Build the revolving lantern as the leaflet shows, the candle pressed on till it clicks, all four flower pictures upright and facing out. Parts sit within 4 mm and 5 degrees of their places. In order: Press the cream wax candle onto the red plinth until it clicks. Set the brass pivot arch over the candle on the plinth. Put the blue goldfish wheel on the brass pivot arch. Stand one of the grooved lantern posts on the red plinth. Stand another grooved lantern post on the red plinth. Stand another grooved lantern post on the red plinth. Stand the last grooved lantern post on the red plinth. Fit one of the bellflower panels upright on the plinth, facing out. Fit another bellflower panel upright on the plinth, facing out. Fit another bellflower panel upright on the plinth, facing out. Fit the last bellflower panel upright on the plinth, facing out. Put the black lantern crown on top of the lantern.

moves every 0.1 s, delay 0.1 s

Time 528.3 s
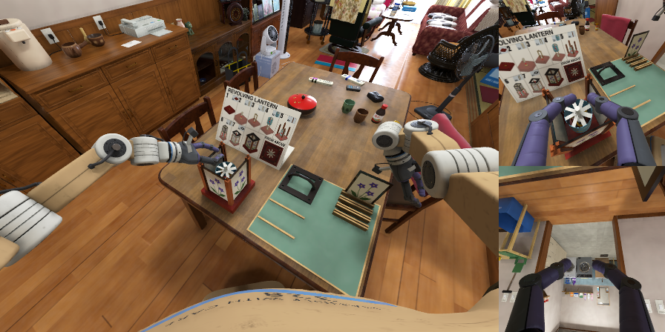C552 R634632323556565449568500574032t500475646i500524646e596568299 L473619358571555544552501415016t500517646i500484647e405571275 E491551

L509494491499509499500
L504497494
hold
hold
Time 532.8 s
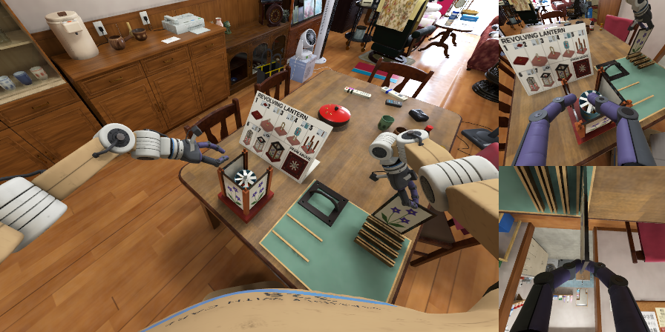C552 R638638325559568456561499579000t500494645i500508646e599570296 L476618356575555538545500411016t500517646i500484647e407569277 E491551

R511459534508481507500
R509460538508478508500
R506461539508476507500
R502461539508476507500e510492497
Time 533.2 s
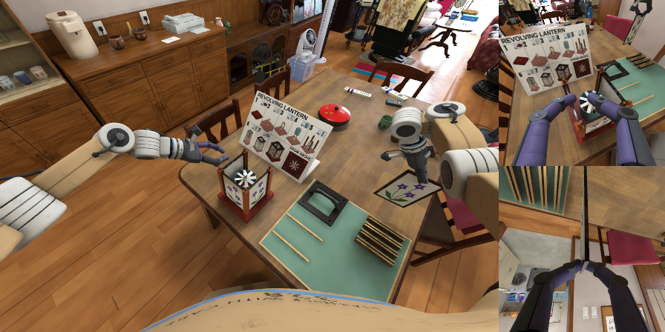C552 R642622342560578482536494593000t500494645i500508646e604563297 L476618356575555538545500411016t500517646i500484647e406568277 E491551

R496461540509475506500e508498496
R492463539509475505500e506498497
R487464540509474504500e504498498
R482465538508474503500e501498500
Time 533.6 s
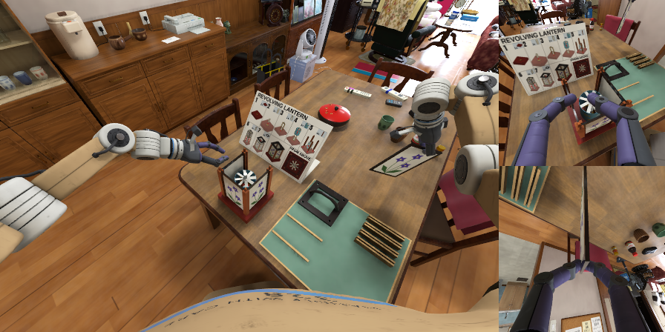C552 R641607361554583513501484599000t500494645i500508646e606562296 L476618356575555538545500411016t500517646i500484647e406568277 E491551

R476465537508474502500e498498502
R471467535508474502500e498495504
R467469532509474501500
R463471529508474499500
